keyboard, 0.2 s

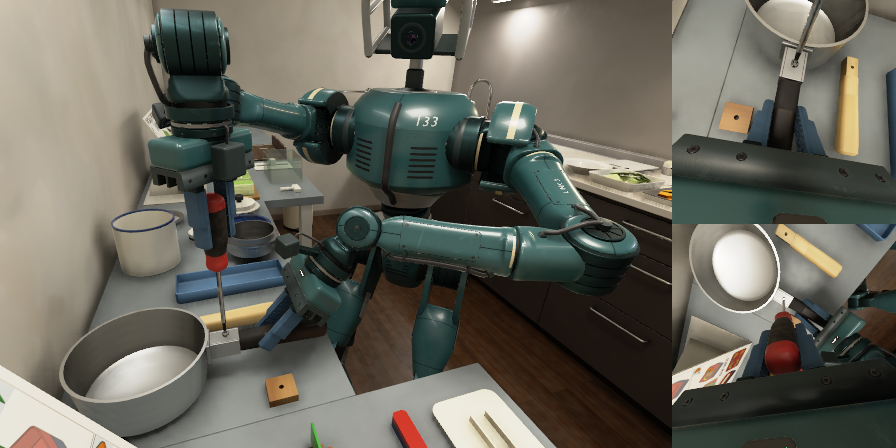R -143 197 410, 1 100 1, 46 -1 89, 29. L -91 372 434, -64 74 -22, -33 -1 94, 27. Base. Camera 1280, 1 40 92, 100 -3 0

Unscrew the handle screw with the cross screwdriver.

R> e25 x28 L> x27
